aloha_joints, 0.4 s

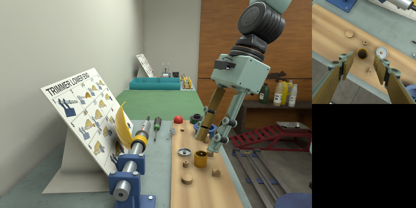R joints -29 38 119 92 -3 -86, 728 369 88, 36 13 -92, 38 -92 1, 59. Torso joints 147. Base. Camera 833 904 347, 9 -96 -28, -100 -9 -1
[-0.512, 0.670, 2.078, 1.614, -0.060, -1.508, 0.33, 0.147, 0.000, 0.000, 0.000]

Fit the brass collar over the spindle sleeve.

[-0.412, 0.665, 2.094, 1.672, 0.144, -1.888, 0.33, 0.147, 0.000, 0.000, 0.000]
